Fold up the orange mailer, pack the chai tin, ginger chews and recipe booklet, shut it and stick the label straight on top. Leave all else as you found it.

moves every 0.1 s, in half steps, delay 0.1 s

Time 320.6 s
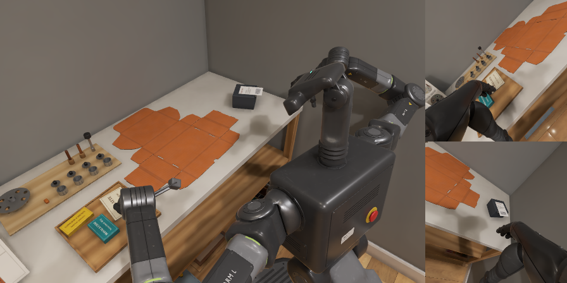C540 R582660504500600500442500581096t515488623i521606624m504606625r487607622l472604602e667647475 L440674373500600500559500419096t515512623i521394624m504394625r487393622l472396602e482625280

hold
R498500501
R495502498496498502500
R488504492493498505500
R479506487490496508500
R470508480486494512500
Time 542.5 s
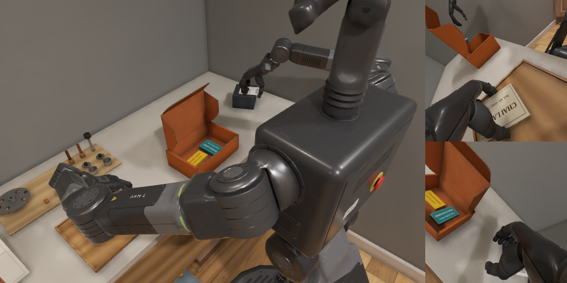C540 R533657513503600500412502548047t515516624i521577626m504578626r488579622l473581609e625615473 L406701410500600500425500433080t515500625i523405626m506404625r490460562l479461556e433626344

Lt501485501r500500497l500500498
Lr500499497l500500498
L500500494
L500482494r500499498l500499498
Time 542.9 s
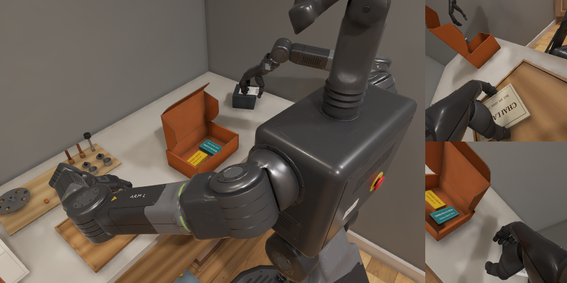C540 R532657513503600500412502548047t515516624i521577626m504578626r488579622l473581609e625615473 L406700410500600500426500433080t515499625i523405626m506404625r490459559l479460554e433625343

L501456493
L504422494
L510400494500498500500i500509501r500499499l500499499
L524404496500488500500e481452443
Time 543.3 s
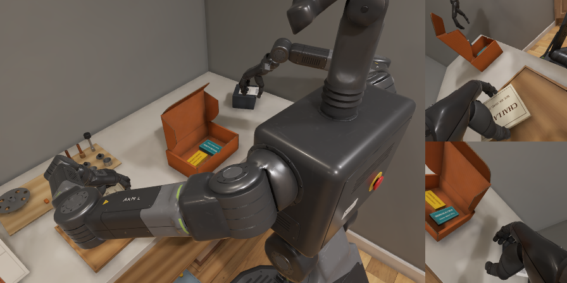C540 R532657513503600500412502548047t515516624i521577626m504578626r488579622l473581609e625615473 L406687409499600500426499433079t515499625i523405626m506405625r490459557l478459552e429619335

L538426502500476500500
L547452509500466500500r499499499l500499499
L548478511499464498500
L548490512499462498500
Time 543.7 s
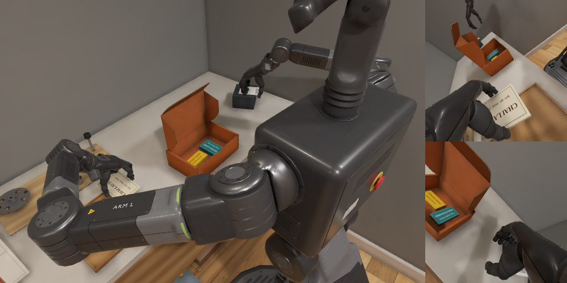C540 R532657513503600500412502548047t515516624i521577626m504578626r488579622l473581609e625614473 L415676410499600499442499419079t515499625i524405626m506405625r490458556l478458551e427613324

L547496513500462500500
L548496512503462501500
L548498512502462499500
L548498512500462500500e497482488
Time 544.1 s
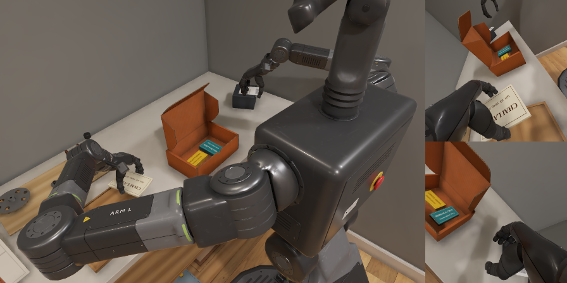C540 R532657513503600500412502548047t515516624i521577626m504578626r488579622l473581609e625614473 L425676413499600499466499406079t515499625i524406626m506405625r490458556l478458551e427611318

L548498512500462500500
L548496512502462499500
L548496512502462499500
L548498512500462500500
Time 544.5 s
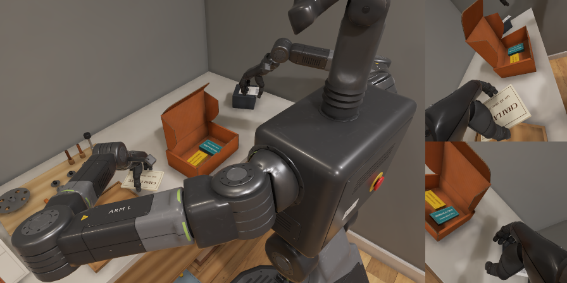C540 R532657513503600500412502548047t515516624i521577626m504578626r488579622l473581609e625615473 L435676416500600499493499400079t515499625i524406626m506405625r490458556l478458551e427609317

L548498512500462500500
L547498513500460500500
L547496513500460500500
L548496512500460500500
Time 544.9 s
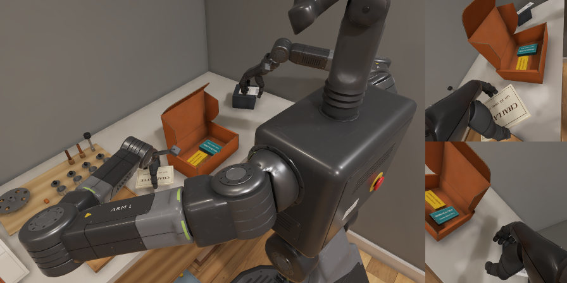C540 R532657513503600500412502548047t515516624i521577626m504578626r488579622l473581609e625615473 L445676419500600499520499402079t515499625i524406626m506405625r490458556l478458551e427613322

L548496512502460499500
L547498513502462499500e507524549
L547498513501462502500e508522557
L548498512498462501500e511524565
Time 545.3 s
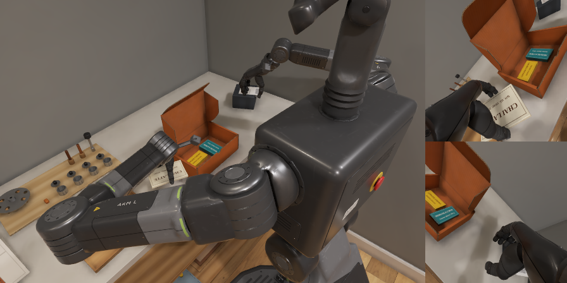C540 R532657513503600500412502548047t515516624i521577626m504578626r488579622l473581609e625615473 L455676422500600500547500412079t515499625i524406626m506405625r490458556l478458551e428618331

L549498514500462500500e517528567
L553496517500462500500e522530575
L557498524500462500500e531530585
L564500541500470500500e544530601
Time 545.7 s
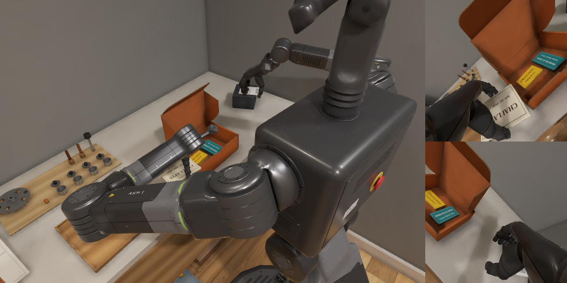C540 R532657513503600500412502548047t515516624i521577626m504578626r488579622l473581609e625615473 L466676427500600499569499428079t515499625i524406626m506405625r490458556l478458551e433624347

L570500560500478500500e553526608
L572502574500488500500e559520607
L570500581500494500500e566512603
L566500581t500485500i499510500m501507500r500499500e565506590
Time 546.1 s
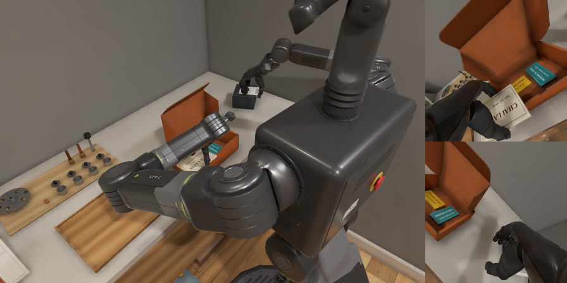C540 R533657513503600500412502548047t515516624i521577626m504578626r488579622l473581609e625615473 L480677442500600499577499436079t515499625i524406626m506405625r490458556l478458551e445629369

L562500583e568500582
L536506587
L506510593
L472522583
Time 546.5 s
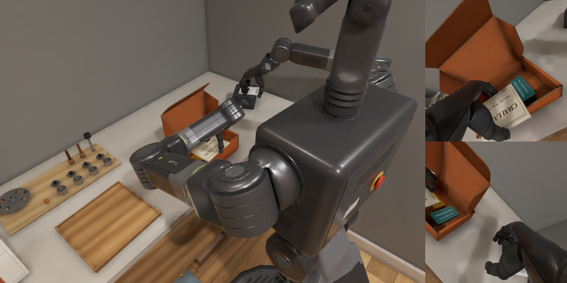C540 R533657513503600500412502548047t515516624i521577626m504578626r488579622l473581609e625614473 L488678461500600498577499436079t515500625i524406626m507406625r490457556l478458551e458628383

L451532570
L457550542
L475562519e517518504
L491558504
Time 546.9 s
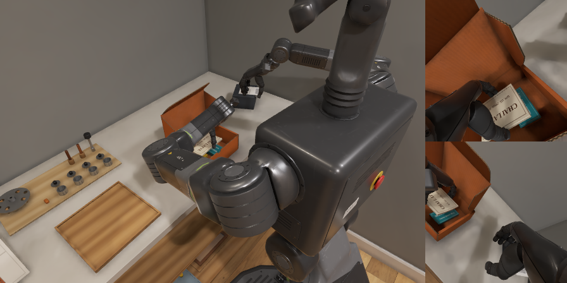C540 R532657513503600500412502548047t515516624i521577626m504578626r488579622l473581609e625615473 L481688472500600499577499436079t515500625i524406626m507406625r490457556l478458551e463630386

L495544498
L498532496
L498526496t502484501i498508501m499506500
L500516496
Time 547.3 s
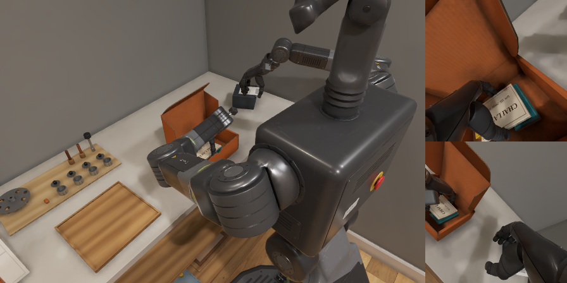C540 R533657513503600500412502548047t515516624i521577626m504578626r488579622l473581609e625615473 L481696472500600499577499436079t515500625i523406626m507406625r490457556l478458551e465633386

hold
hold
Lt500491501i500505501m500503500
Lt500499500i500501500m500501500
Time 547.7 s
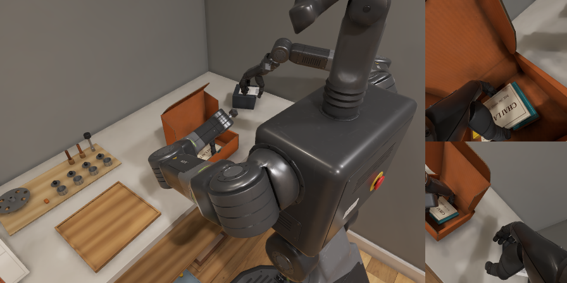C540 R533657513503600500412502548047t515516624i521577626m504578626r488579622l473581609e625615473 L481697472500600499577499436080t516500625i523405626m506405625r490457556l478458551e465634386

Lt500501500i500499500m500499500
Lt500501500i500499500m500499500
Lt500501500i500498500m500498500
Lt500502500i500497500m500497500
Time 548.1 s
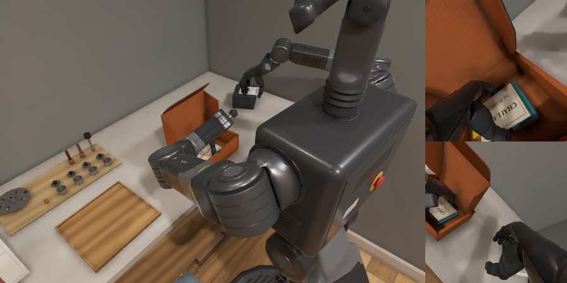C540 R532657513503600500412502548047t515516624i521577626m504578626r488579622l473581609e625615473 L481697472500600499577499436084t516503625i523403626m506403625r490457556l478458551e465634386

Lt500506500i500494500m500494500r500501502l500501501
Lr500502506l501502505
L499498498i501498500r500501504l501503505
Lt500501500r500503504l501501505
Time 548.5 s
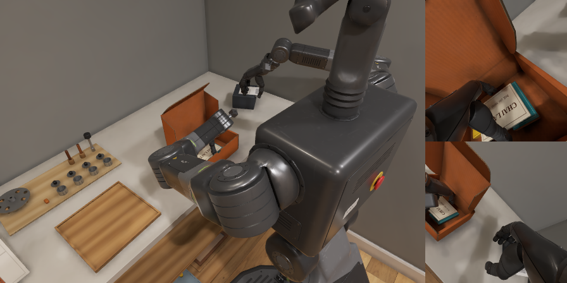C540 R532657513503600500412502548047t515516624i521577626m504578626r488579622l473581609e625615473 L481697472500600499577499436096t516508624i523397625m506398625r490459561l478460555e465634386

R484486498499500498500i500501500 L499482498r500502504
R452462500497502497500 L499450498l500500503
R425442501496506495500t500499500i500501500m500501500r500501500l500501500 L502424495e480466504
R415434498494506492500 L508418484501502502500r500499502e477464503
